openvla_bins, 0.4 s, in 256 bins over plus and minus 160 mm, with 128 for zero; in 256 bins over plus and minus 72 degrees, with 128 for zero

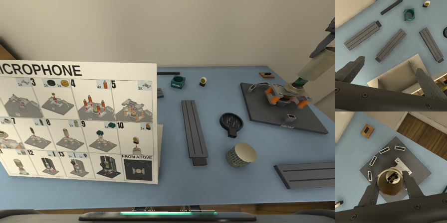R 470 -163 326, 26 38 88, 72 53 -45, 48. L -196 -265 225, 18 48 86, 70 55 -45, 110. Base. Head 0 50. Camera 363, 0 -64 -77

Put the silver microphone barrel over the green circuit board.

128 141 143 128 128 128 102 128 128 128 128 128 128 255 128 128 128 128 128
